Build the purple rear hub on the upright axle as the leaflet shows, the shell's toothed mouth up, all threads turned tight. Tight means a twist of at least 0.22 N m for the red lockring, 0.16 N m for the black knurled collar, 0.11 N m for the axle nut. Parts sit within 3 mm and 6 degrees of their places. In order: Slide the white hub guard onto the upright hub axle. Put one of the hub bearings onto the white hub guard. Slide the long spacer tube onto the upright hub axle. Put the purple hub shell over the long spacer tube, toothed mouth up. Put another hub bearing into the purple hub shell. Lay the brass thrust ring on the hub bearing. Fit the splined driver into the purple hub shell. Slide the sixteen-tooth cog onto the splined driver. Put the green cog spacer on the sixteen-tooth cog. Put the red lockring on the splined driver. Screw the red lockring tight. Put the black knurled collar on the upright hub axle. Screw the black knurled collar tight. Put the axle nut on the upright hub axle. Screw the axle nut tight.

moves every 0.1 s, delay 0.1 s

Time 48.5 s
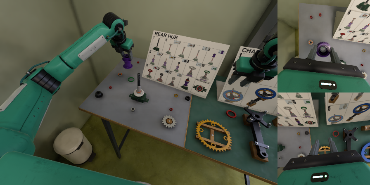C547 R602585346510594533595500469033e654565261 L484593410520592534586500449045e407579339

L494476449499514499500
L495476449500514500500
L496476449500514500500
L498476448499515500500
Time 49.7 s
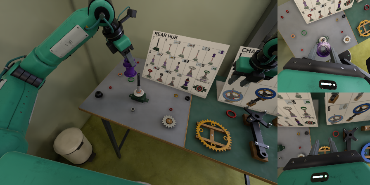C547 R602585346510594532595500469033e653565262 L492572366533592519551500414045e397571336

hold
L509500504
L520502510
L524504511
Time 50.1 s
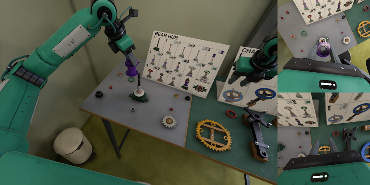C547 R603584346511594533595500469033e654565262 L495572368534592519551500414045e399571338

L520505510
L511508505
L503512501
L499520498
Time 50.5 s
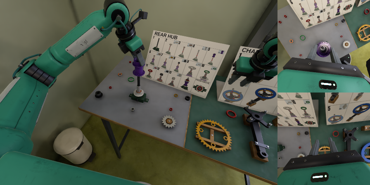C547 R602585346510594533595500469033e653565262 L502576371533592519551500414045e406571340

L498526498
L499534499
L499538499
L499540499
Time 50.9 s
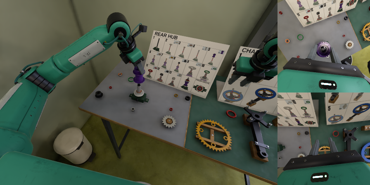C547 R602585346510594533595500469033e654565262 L502589371533592520551500414045e404577338

L499536498
L499527498500500499500
L499518498
L499513499
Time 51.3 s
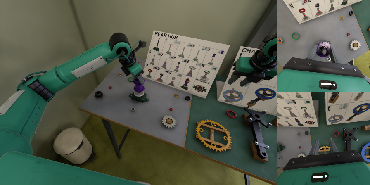C547 R602585346510594533595500469033e654565262 L502603371534592520551499414045e401585334

L499511499
L499509499
L499508499
L500506498
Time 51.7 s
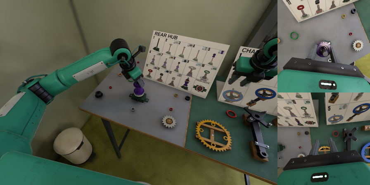C547 R602585346510594533595500469033e654565262 L502608371534592520551500414045e400588333

hold
hold
L500500499500500500510
hold
L500499499
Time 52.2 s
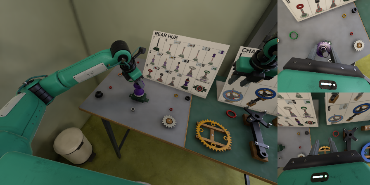C547 R602585346511594533595500469033e654565262 L502609371533592520551500414053e400588333

hold
L499498499500500500504
hold
L498492500500499500500
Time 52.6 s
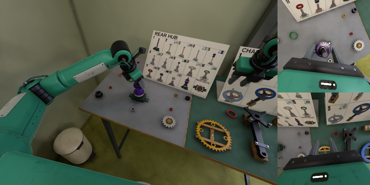C547 R602585346510594533595500469033e654565262 L502609371534592520551500414059e400588333

L497479503500497500500
L498473515500492500500
L503477534500484500500
L508490547500477500500
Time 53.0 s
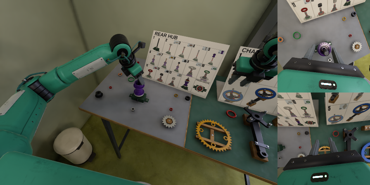C547 R602585346511594533595500469033e654565262 L502602374532592522556500417059e401585335

L511502552500475500500
L508512553501474500497
L502516552501473500497
L491518549501471500500
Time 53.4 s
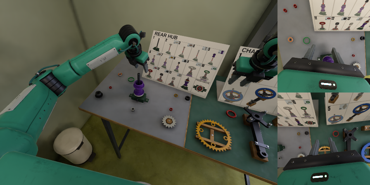C547 R602585346511594532595500469033e654565262 L505602395523592531581499441058e413582340

L478518545501470500500
L465518538501470500500
L455518530501471500500
L450518523501473501500
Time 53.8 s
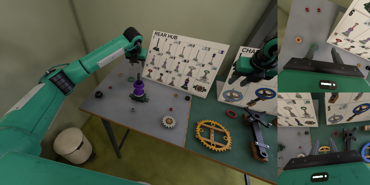C547 R602585346510594533595500469033e654565261 L497610415508592537598499480056e419583341

L448519518501476501500
L451523514501478500500
L455529512500480500500
L466531509500485500500
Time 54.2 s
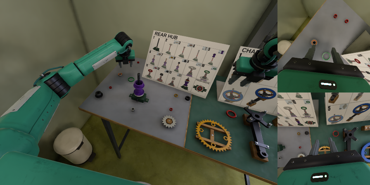C547 R602585346510594533595500469033e654565262 L477618423494592538599500517056e413585339

L480528504500491500500
L491519501
L497509499
hold
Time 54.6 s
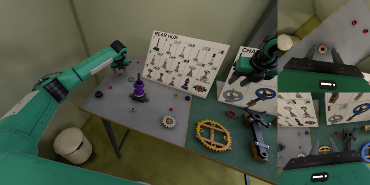C547 R602585346511594533595500469033e654565261 L467630426488592536595500532056e411589337

hold
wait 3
L501499500
hold
hold
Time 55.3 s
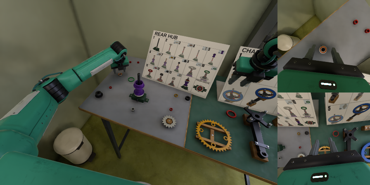C547 R602585346511594533595500469033e654565262 L467631426488592536595500532056e411590337

hold
L499504498501500500497
L499509497500500501494
L499510498
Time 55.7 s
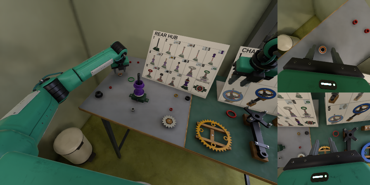C547 R602585346510594533595500469033e654565262 L467631426488592537595500532053e411590337

L499508499500500500500
hold
hold
hold
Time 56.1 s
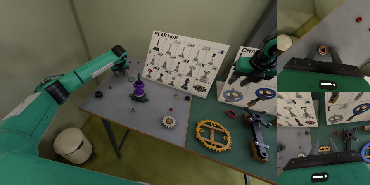C547 R602585346510594533595500469033e654565261 L467635426487592536595501532050e411591336

L499499499500500500492
hold
hold
L500499499
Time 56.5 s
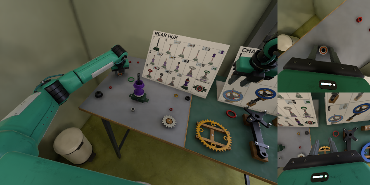C547 R602585346510594533595500469033e654565262 L467635426487592536595501532042e411591336

L500499499500500500460
L500499499500500500460
L499499499500500500490
L499499499501500500490
L499499499501500500490
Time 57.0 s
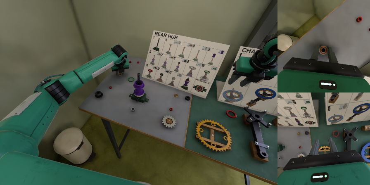C547 R602585346510594533595500469033e654565262 L467635426487592536595501532030e412591336

hold
hold
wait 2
L501484496500502500500
L503469492500506500500
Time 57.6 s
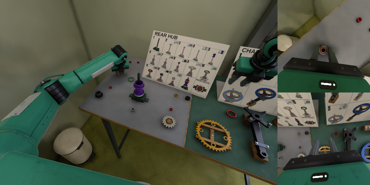C547 R602585346510594533595500469033e654565262 L467635426487592537595501532030e411592336

L508457484500514500500
L512454475499522499500
L515453469499527499500
L517456465500530500500
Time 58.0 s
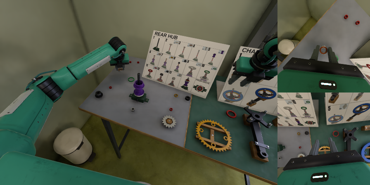C547 R602585346510594533595500469033e654565261 L470620420495592539599500513030e406586336

L519459463500533500500
L520461461499534500500
L521463458499534500500
L522466456499532499500
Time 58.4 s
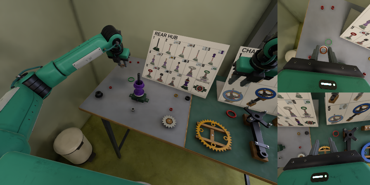C547 R602585346510594533595500469033e654565262 L478602405512592537594501467030e398580335

L522470453499529499500e500496501
L523474452499526500500
L524480450500521500500
L523485450500516500500
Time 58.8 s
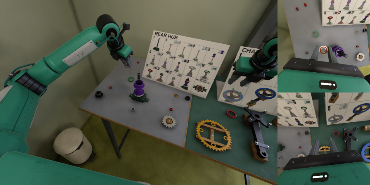C547 R602585346511594533595500469033e654565262 L488589386527592528572500431030e396578335

L518493457499510500500
L514498468499505500500
L507500483
hold
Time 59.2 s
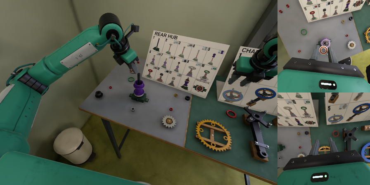C547 R602585346510594533595500469033e654565262 L496586369531592524560501420030e398577336

hold
hold
L507501503
L513503508
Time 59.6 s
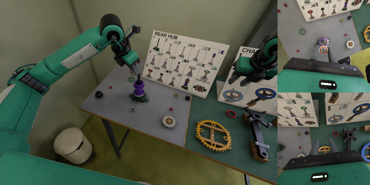C547 R602585346510594533595500469033e654565262 L496586368531592524560500420030e399577336

L514505510
L511506508
L506505503
L501504500
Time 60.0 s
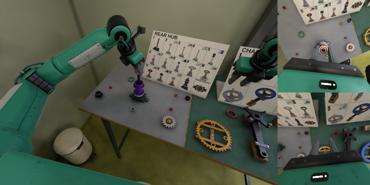C547 R602585346510594533595500469033e654565262 L502588371531592523560500420030e404578338

L499504499500500499500
L498505499
L499504499
hold
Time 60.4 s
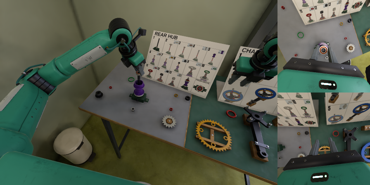C547 R602585346511594533595500469033e654565262 L502590372531592523560500420030e404579338

hold
hold
L500510499
L500522499
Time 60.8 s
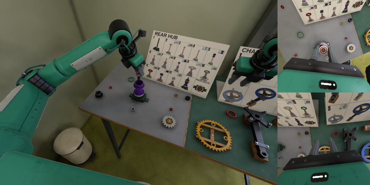C547 R602585346511594533595500469033e654565262 L502591372531592523560500420030e404580337

L500528499
L500525499
L500519499
L500512499
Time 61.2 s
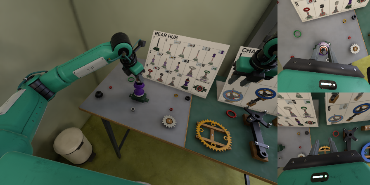C547 R602585346511594533595500469033e654565262 L502602372531592523560500420030e402585335

L500505499
L500501499500500500514
hold
hold
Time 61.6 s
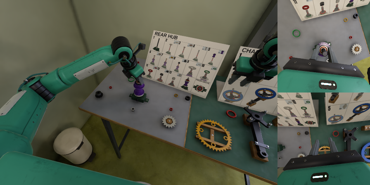C547 R602585346511594533595500469033e654565262 L502605372531592523560500420041e401586334

hold
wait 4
L499500499
hold
hold
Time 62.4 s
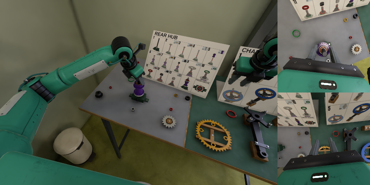C547 R602585346510594533595500469033e654565262 L502605372531592523560500420044e401586334

hold
L499485500500499500500
L501473504500497500500
L511475518500493500500
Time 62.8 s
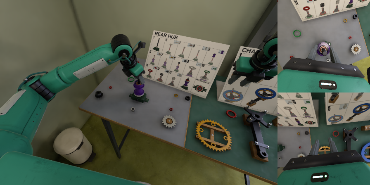C547 R602585346511594533595500469033e654565262 L502601372531592524561500421044e402586335

L523486532500489500500
L530500539500487500500
L532511539501486500500
L535518534501485500500
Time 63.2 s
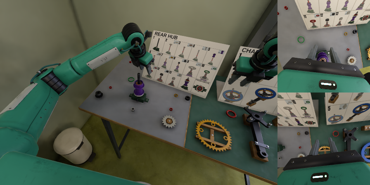C547 R602585346511594533595500469033e654565262 L512597386527592527573499431044e414581340

L538520527501485500500
L542522514500484500500
L544523501500484500500
L543522487501484500500
